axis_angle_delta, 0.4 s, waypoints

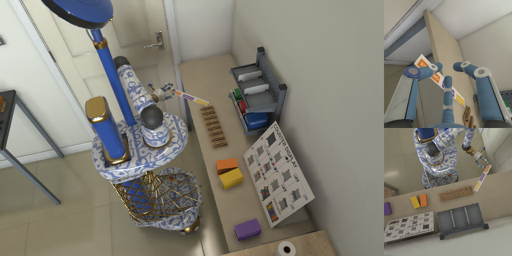R 234 438 868, 81 55 -21, 57 -65 50, 26, tips 0 -21 147, 18 10 146, -18 11 146. Base. Camera 56 -964 2217, 12 60 -79, 95 -29 -8

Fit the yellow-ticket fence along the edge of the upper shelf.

position: -0.6 0.1 -0.5; rotation: 1.00 0.04 -0.08 0.6; gripper: 2.6; thumb: 0.0 0.1 0.0; index: 0.0 0.0 0.0; middle: 0.0 0.0 0.0
base: 0.0 0.0 0.0
